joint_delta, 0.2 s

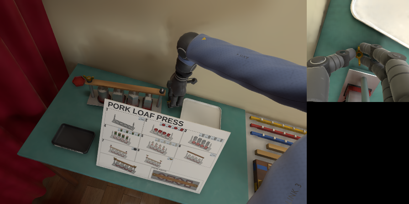R joints 110 38 -126 94 -65 13 -54, 825 -299 847, 0 0 -100, -95 -33 0, 6, tips 0 -15 176, 15 12 178, -15 15 178. Torso joints 629. Base. Camera 284 -190 1608, 56 -2 -83, 16 -98 13

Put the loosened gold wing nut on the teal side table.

R496499500499502497500494t500507498i500497499m500492497 B500500500
